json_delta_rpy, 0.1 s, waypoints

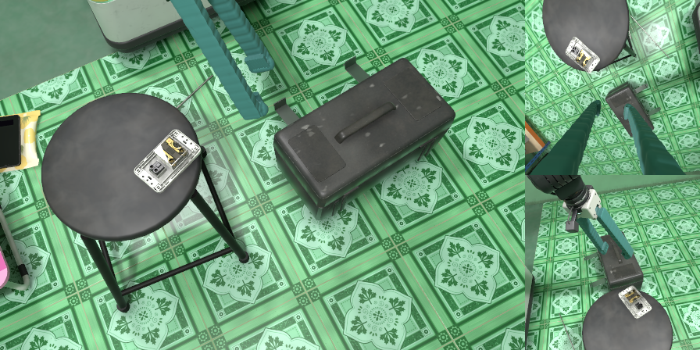R 848 -41 490, 28 24 -93, -84 53 -11, 78. Camera 1339 -231 1315, -36 14 -92, 44 90 -4

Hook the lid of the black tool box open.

{"arm": {"position": {"x": -16.7, "y": 28.6, "z": -36.1}, "rotation": {"roll": -12.9, "pitch": 1.6, "yaw": 3.4}}}
